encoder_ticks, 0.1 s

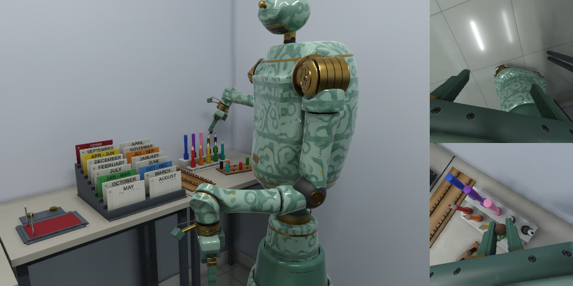R joints -44 42 69 92 101 -88 -5, 184 -707 992, 48 -11 -87, -24 -97 -1, 17. L joints 2 -1 2 98 39 -119 38, 355 247 775, 0 0 -100, 0 -100 0, 110. Torso joints 413. Base. Camera 474 1032 1321, -17 -96 -23, -98 18 -1
1546,2523,2832,3090,3198,1048,1995,17,2076,2038,2069,3161,2496,697,2482,110,413,0,0,2048

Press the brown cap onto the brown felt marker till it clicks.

1568,2567,2819,3027,3195,1055,1977,0,2075,2038,2070,3162,2496,697,2482,110,413,0,0,2048
